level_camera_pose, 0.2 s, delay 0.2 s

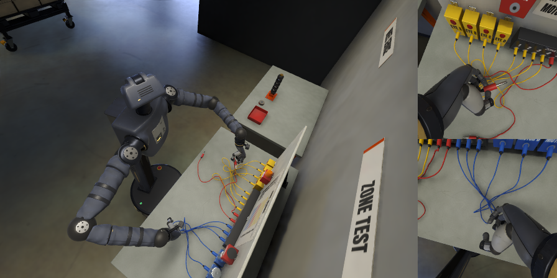R -68 1169 230, -16 64 75, 57 68 -46, 13, tips 17 27 106, 17 67 108, 6 43 74, -10 40 66, -21 39 60. L 299 1147 611, -50 73 -46, -83 -56 -1, 3, tips 18 -34 106, 18 -59 108, 7 -45 63, -10 -43 56, -22 -42 51. Base. Camera 1311, 9 82 57, 99 -11 0
R483792307484564575557568454013t500500500i500500500m500500500r500500500l500500500 L575787403450573454417444499003t500500500i500500500m500500500r500500500l500500500 B500500500

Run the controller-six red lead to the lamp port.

R483792307484564575557568454014r500500499 L580781396468566432434433466000t501491495i502511494l501500500
